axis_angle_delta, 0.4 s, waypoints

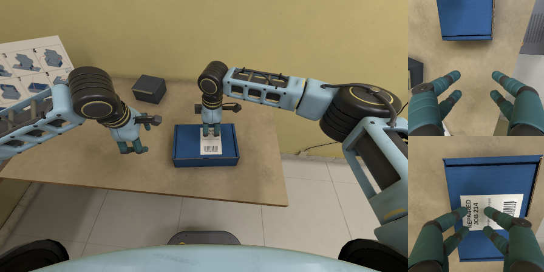R 490 -22 101, 0 1 -100, -100 0 0, 25, tips 19 -20 131, 19 20 131, -19 20 131, -19 -20 131. L 398 190 185, 23 -1 -97, -97 -1 -23, 49, tips 18 33 131, 19 -33 131, -19 -33 131, -19 33 131. Base. Head 0 56. Camera 124 3 601, 56 0 -83, 0 -100 0

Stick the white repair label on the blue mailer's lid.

right position: -0.2 0.0 -1.9; rotation: -0.69 -0.62 0.38 0.4; gripper: 2.4; thumb: 0.0 0.0 0.0; index: 0.0 0.0 0.0; middle: 0.0 0.0 0.0; ring: 0.0 0.0 0.0
left position: 0.0 0.0 0.0; rotation: 0.20 0.95 0.24 0.9; gripper: 4.9; thumb: 0.0 0.0 0.0; index: 0.0 0.0 0.0; middle: 0.0 0.0 0.0; ring: 0.0 0.0 0.0
base: -0.1 0.0 0.0
